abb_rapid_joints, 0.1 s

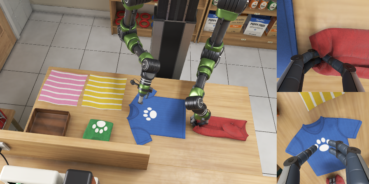R joints -26 -25 132 -28 -78 -135, 336 -151 132, -1 0 -100, -94 34 0, 29, tips 0 -24 146, 12 22 147, -12 22 147. L joints -18 -6 96 -39 -99 -79, 410 182 14, 0 -1 -100, 7 100 -1, 0, tips 0 6 141, 12 -9 144, -12 -8 144. Torso joints 688. Base. Camera 1111 -173 1356, -56 -1 -83, -7 100 4
T_ROB_R: MoveAbsJ [-26.4,-25.5,131.9,-28.3,-78.1,-134.9], vmax, fine, tool0;
T_ROB_R: g_MoveTo 29.2;
T_ROB_R: Set_thumb [0.0,-24.0,145.6];
T_ROB_R: Set_index [11.5,22.1,146.7];
T_ROB_R: Set_middle [-11.5,22.5,146.5];
T_ROB_L: MoveAbsJ [-18.4,-5.9,96.4,-38.8,-99.3,-79.4], vmax, fine, tool0;
T_ROB_L: g_MoveTo 0.0;
T_ROB_L: Set_thumb [0.0,5.7,140.6];
T_ROB_L: Set_index [11.5,-9.0,144.2];
T_ROB_L: Set_middle [-11.5,-8.2,143.5];
Set_torso [688.1];
Set_base [0.0,0.0,0.0];

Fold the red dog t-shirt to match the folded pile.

T_ROB_R: MoveAbsJ [-26.4,-25.5,131.9,-28.3,-78.2,-134.9], vmax, fine, tool0;
T_ROB_R: g_MoveTo 28.8;
T_ROB_R: Set_thumb [0.0,-23.7,145.5];
T_ROB_R: Set_index [11.5,22.3,146.6];
T_ROB_L: MoveAbsJ [-17.6,-6.1,96.3,-39.0,-98.7,-79.8], vmax, fine, tool0;
T_ROB_L: Set_thumb [0.0,-12.1,130.5];
T_ROB_L: Set_index [11.5,9.0,136.2];
T_ROB_L: Set_middle [-11.5,7.0,136.4];
Set_base [0.0,0.1,0.0];
